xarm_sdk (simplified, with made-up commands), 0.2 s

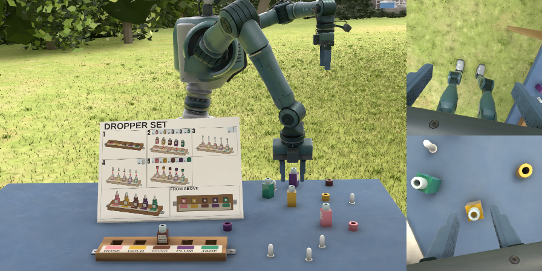R 294 -464 91, 2 25 -97, 100 -7 0, 44. L 461 62 351, 0 0 -100, 0 -100 0, 110. Base. Camera 169 -1948 612, -9 96 -25, 100 8 -4
right.set_servo_cartesian([294.3, -464.4, 90.8, 179.7, -14.7, 85.8])
right.set_gripper_position(340)
left.set_servo_cartesian([460.6, 61.7, 350.7, 180.0, 0.0, 0.0])
left.set_gripper_position(850)
base.move(0.0, 0.0, 0.0)

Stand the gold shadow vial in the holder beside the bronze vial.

right.set_servo_cartesian([293.5, -464.5, 85.8, 179.7, -14.7, 85.8])
left.set_servo_cartesian([460.7, 61.7, 350.5, 180.0, 0.0, 0.0])
base.move(0.0, 0.1, 0.0)
